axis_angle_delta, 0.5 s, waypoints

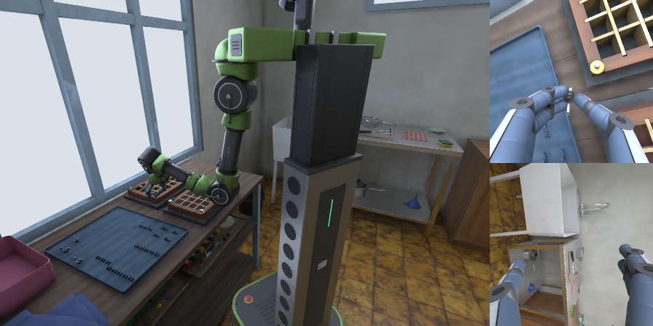R 433 -609 306, 65 -71 -28, 19 -21 96, 126, tips 0 -75 146, 12 74 147, -12 74 147. L 453 480 105, 30 31 -90, 19 -95 -26, 7, tips 0 12 146, 12 -12 146, -12 -12 146. Base. Camera -654 619 721, 79 -46 -40, -51 -86 -1

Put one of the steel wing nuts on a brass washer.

right position: 0.0 0.0 0.0; index: 0.0 0.0 0.0; middle: 0.0 0.0 0.0
left position: 5.5 -1.3 0.1; rotation: -0.51 0.24 0.83 43.4; gripper: 0.0; thumb: 0.0 -0.6 -0.2; index: 0.0 0.4 -0.1; middle: 0.0 0.5 -0.2
base: 0.0 0.0 0.0
